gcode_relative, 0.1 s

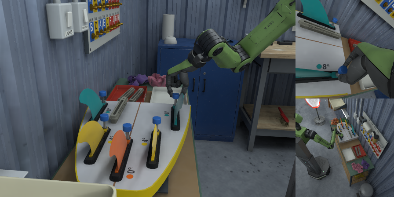R 442 -432 157, 0 0 -100, 20 -98 0, 12, tips 15 28 125, 15 65 126, 7 44 70, -10 42 62. Base. Camera 1127 137 485, -64 -67 -36, -73 69 1

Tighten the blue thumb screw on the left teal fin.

G91 G1 X0.0 Y0.0 Z0.0 A0.0 B0.0 C0.0 S17.3
M100 (thumb) -1.7 -0.9 0.1
